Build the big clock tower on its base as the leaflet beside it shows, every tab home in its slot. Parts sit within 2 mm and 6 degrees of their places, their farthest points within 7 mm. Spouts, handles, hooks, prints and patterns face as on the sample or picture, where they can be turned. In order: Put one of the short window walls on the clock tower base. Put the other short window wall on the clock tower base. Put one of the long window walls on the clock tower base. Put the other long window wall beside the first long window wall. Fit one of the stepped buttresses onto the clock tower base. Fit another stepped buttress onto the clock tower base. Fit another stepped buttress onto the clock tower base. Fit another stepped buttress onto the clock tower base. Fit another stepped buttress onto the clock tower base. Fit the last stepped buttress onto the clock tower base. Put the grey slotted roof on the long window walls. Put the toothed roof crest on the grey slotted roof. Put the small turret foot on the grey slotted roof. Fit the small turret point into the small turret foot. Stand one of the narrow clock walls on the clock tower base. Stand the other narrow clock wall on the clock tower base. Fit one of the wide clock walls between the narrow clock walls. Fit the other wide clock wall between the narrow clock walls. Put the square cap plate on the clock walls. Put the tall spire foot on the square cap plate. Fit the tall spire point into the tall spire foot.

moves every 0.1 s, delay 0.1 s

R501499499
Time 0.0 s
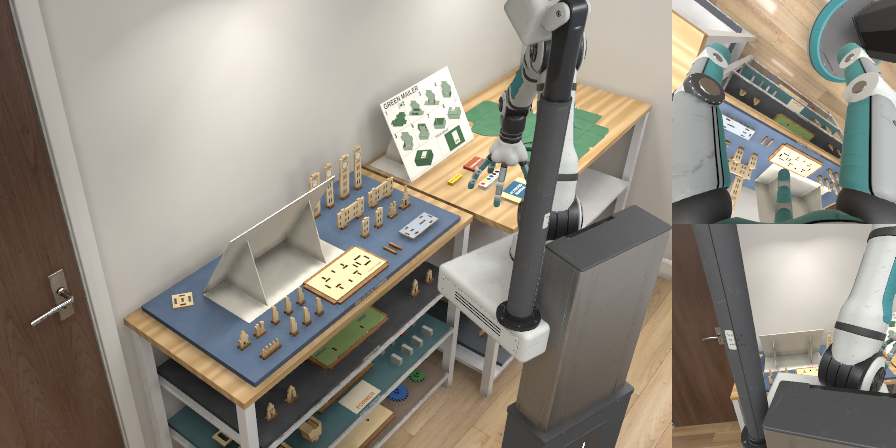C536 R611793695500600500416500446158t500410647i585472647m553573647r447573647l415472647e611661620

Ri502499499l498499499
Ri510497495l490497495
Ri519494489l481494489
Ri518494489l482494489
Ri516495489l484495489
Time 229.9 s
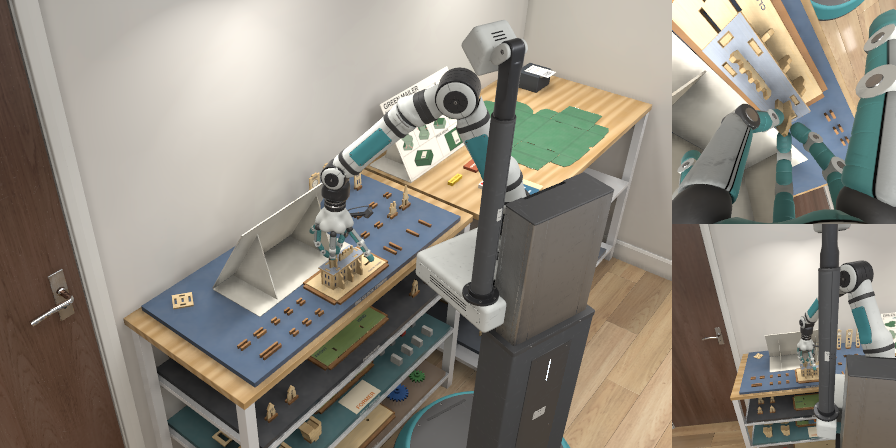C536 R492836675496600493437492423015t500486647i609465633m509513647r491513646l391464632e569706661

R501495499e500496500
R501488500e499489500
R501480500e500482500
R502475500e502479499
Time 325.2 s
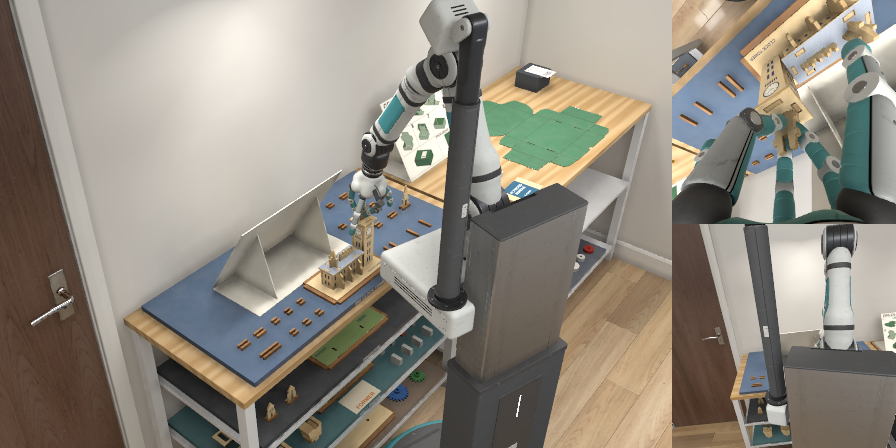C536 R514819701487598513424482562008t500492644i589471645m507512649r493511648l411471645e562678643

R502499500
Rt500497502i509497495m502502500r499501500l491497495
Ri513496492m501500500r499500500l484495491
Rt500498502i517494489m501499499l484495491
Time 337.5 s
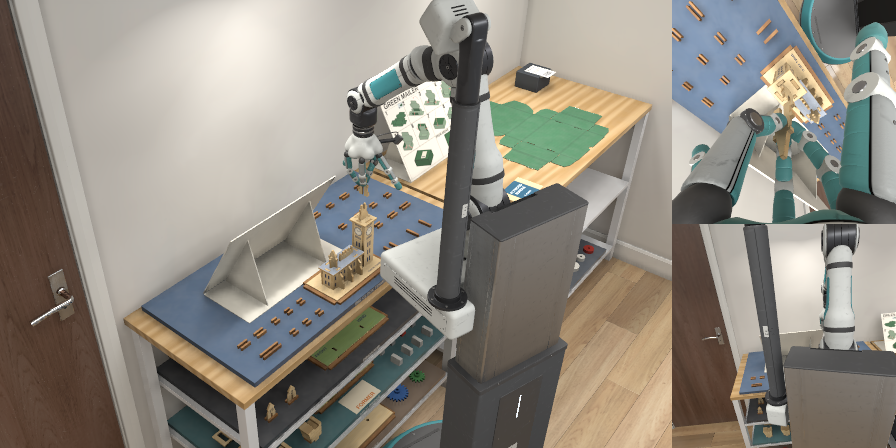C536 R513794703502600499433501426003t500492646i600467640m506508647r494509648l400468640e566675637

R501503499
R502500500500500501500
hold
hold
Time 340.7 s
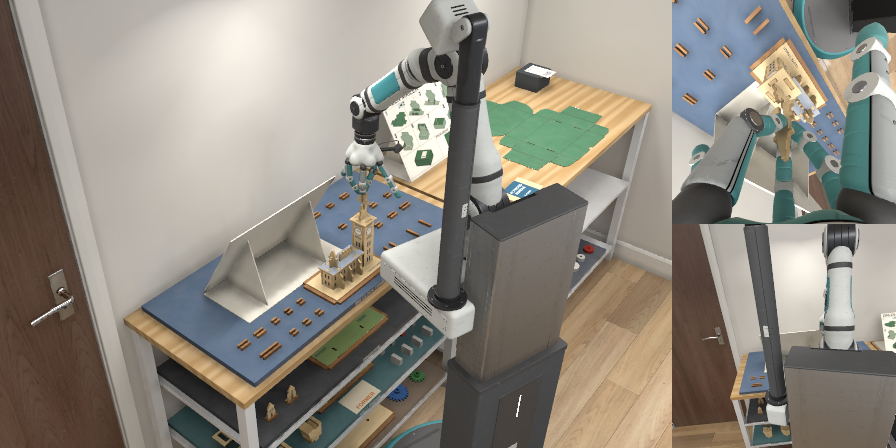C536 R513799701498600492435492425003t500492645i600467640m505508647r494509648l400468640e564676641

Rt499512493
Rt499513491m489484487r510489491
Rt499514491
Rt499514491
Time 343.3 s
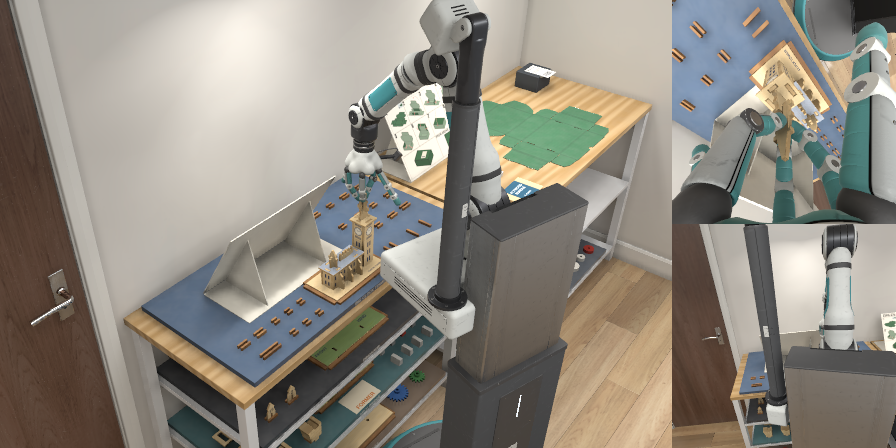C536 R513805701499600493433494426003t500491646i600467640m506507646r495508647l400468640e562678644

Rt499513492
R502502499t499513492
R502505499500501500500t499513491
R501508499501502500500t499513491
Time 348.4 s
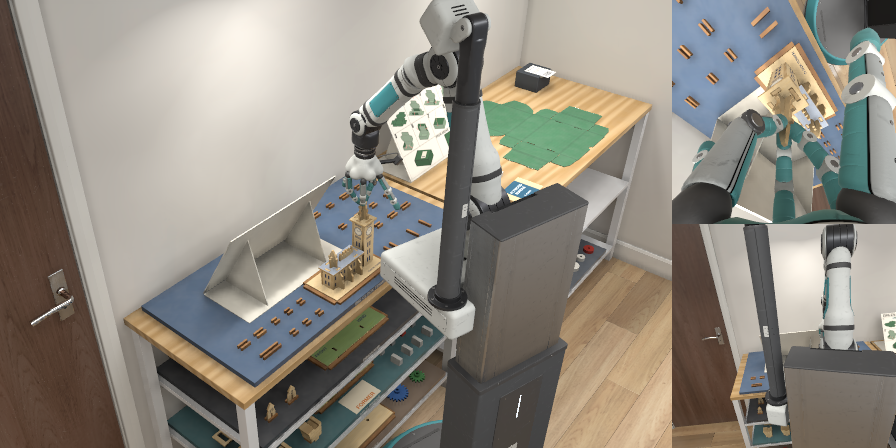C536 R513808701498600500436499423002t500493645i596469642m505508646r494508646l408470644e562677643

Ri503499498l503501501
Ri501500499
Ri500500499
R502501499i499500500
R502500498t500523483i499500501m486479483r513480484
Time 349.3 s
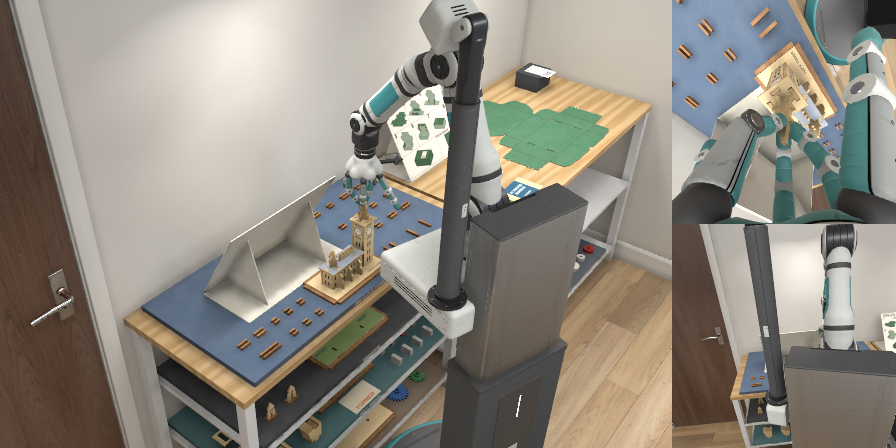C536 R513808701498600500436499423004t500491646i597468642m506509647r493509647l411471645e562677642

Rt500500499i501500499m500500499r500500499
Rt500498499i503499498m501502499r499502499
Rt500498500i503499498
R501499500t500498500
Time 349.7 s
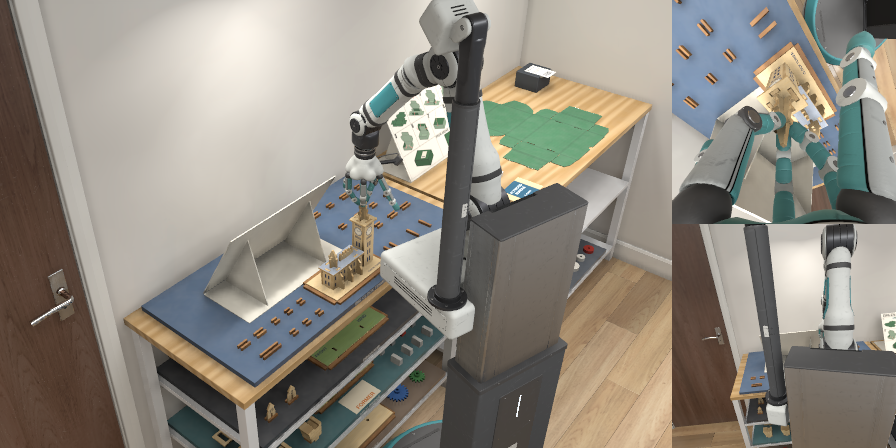C536 R514808701499600499436499423008t500489645i595469643m507510647r492510646l411471645e562677643

Ri504499497m501501500l497499499
Rt500498501i511496492l488496493
Ri511497492l487496492
Rt500498501i509497493r500501501l487496492
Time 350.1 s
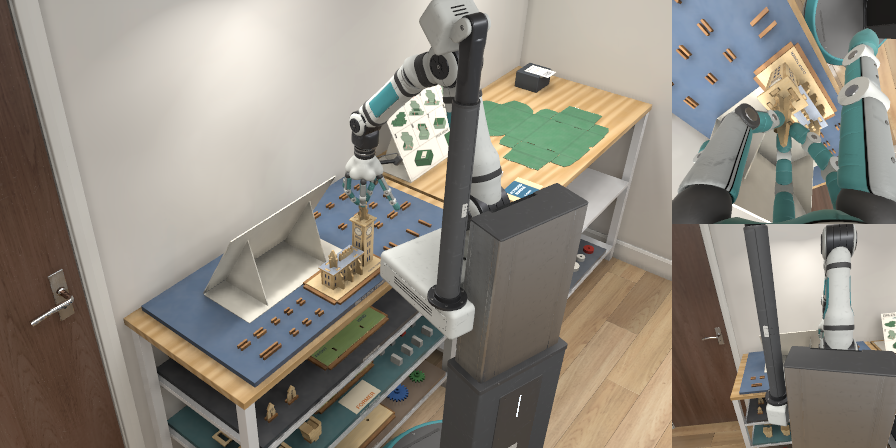C536 R513808701499600499436499423012t500487645i598468641m508512646r492511646l407470643e562677643

Ri509497493l489497493
Rl491497493
R502497499t500498500i505498495m502502500r499501500l493498494
R502487499t500494500i503499497m504505500r497504499
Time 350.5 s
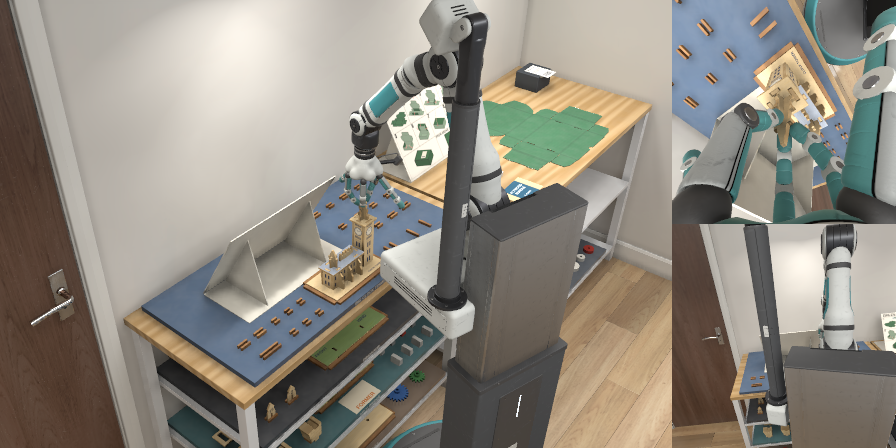C536 R513808701499600499436499423014t500485646i610464632m508512646r491512647l391465633e562677643

R504474498t500491501i503499497m506507501r495507500
R508464494t500490500m506509500r493509500l496499496
R513459490t500489500m507509500r493509500l497499497
R520461484t500489500i503499497m507510500r493510500
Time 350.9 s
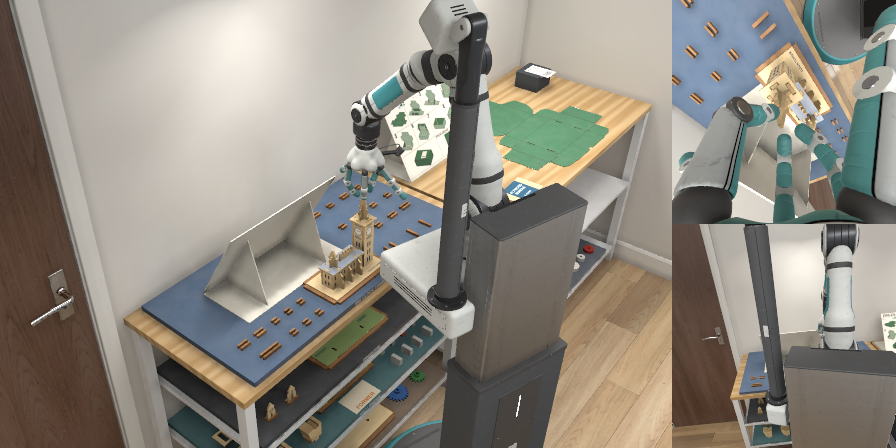C536 R515798700498600500436499423030t500477647i611464631m513518646r487518646l389464631e567675636

R525467479t500489500m507510500r493510500
R530476475
R533484473t500496500m503504500
R530491476
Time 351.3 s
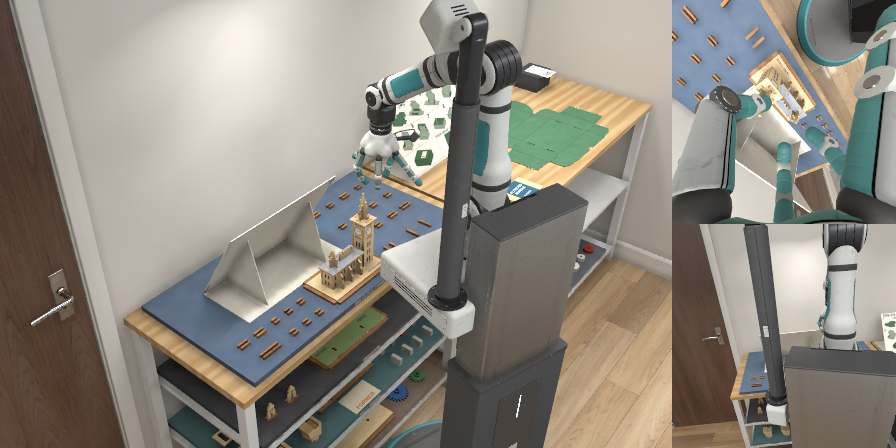C536 R525784691498600500436499423056t500464647i611464631m521529646r479529646l389464631e580672620

R522496482
R512499491
hold
hold
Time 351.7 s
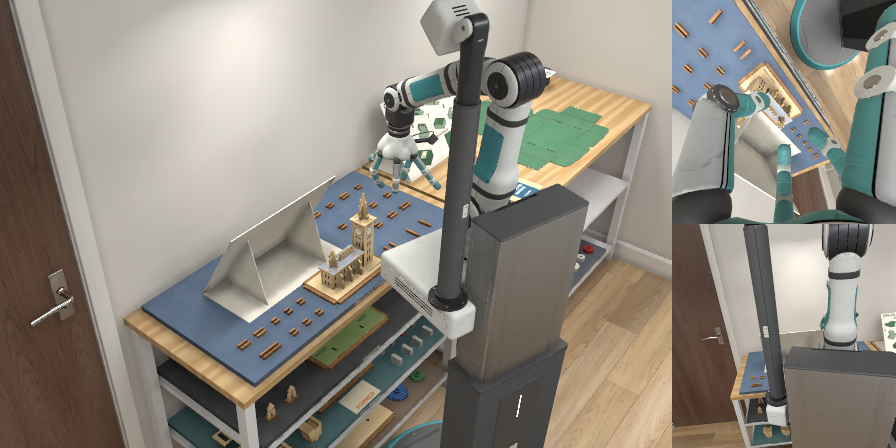C536 R535781683498600500436499423060t500462647i611464630m522530646r478531646l389464631e588673609

hold
hold
R501500500
hold
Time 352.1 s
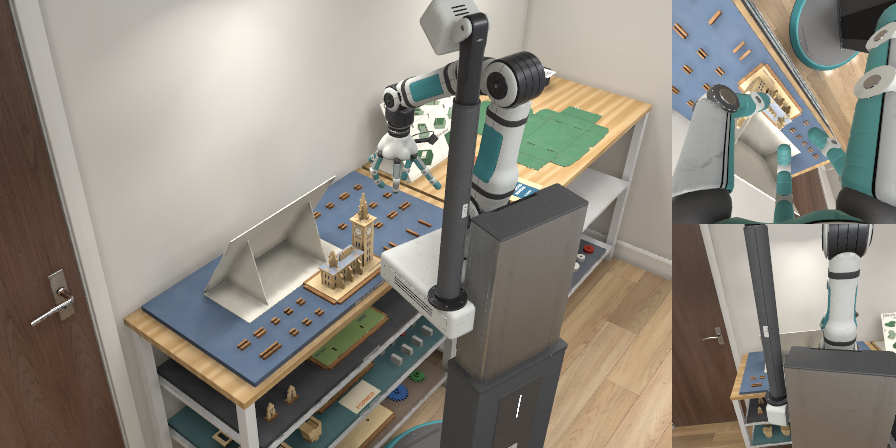C536 R535782683499600500436499423060t500462647i611464630m522530646r478531646l389464631e588673609

hold
hold
hold
hold
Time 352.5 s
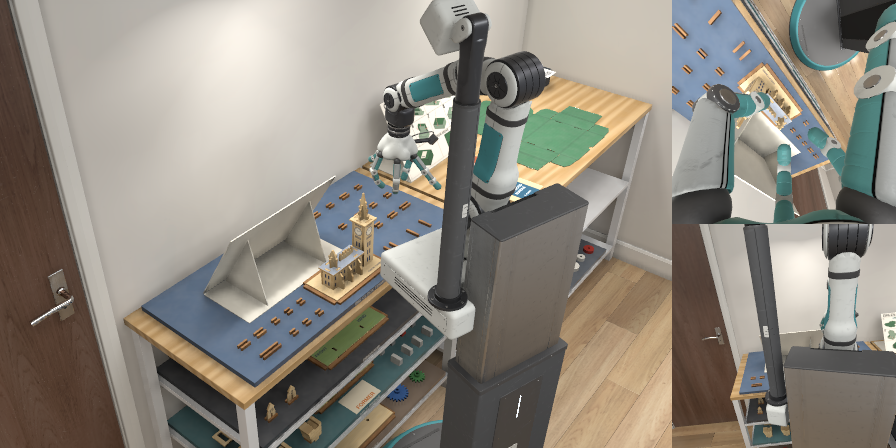C536 R535782683499600499436499423060t500462647i611464630m522530646r478531646l389464631e588673609

hold
hold
hold
hold
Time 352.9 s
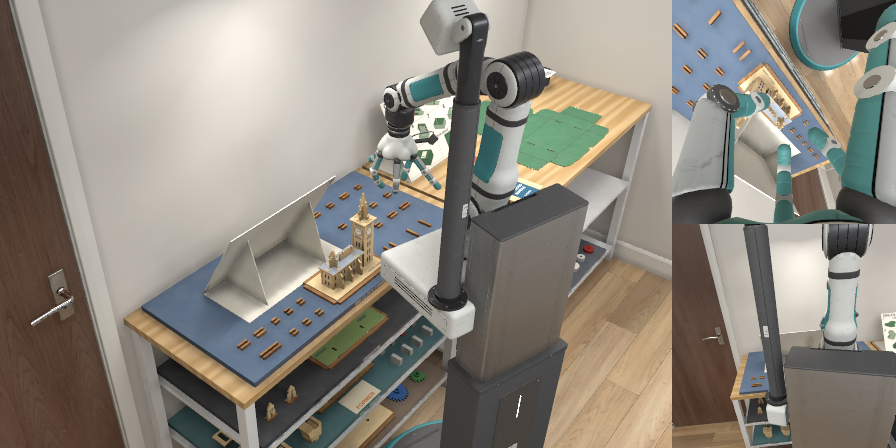C536 R535782683499600499436499423060t500462647i611464630m522530646r478531646l389464631e588673609

done
